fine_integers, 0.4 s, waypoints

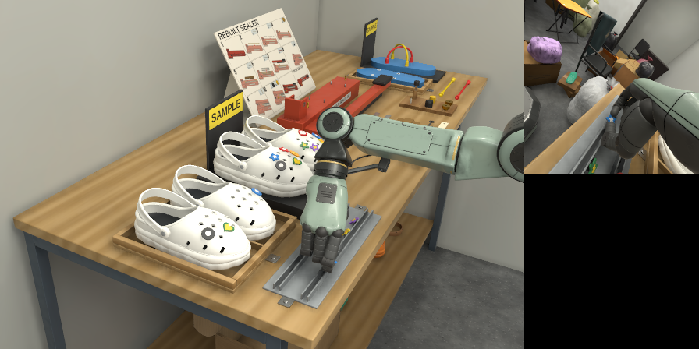R 482 194 -6, -3 6 -100, -38 92 7, 5, tips 23 38 128, 25 71 130, 8 52 82, -13 50 73. Base. Camera 76 963 644, 52 -71 -47, -80 -60 2
48154,19401,-595,6010,-30678,-1015,506,2297,3754,12774,2456,7105,13005,796,5235,8189,-1312,4962,7336,0,0,0

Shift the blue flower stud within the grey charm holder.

48097,19398,-935,5877,-30692,-1001,782,2297,3547,12759,2456,7203,13004,793,5236,8180,-1309,4964,7326,6,0,7
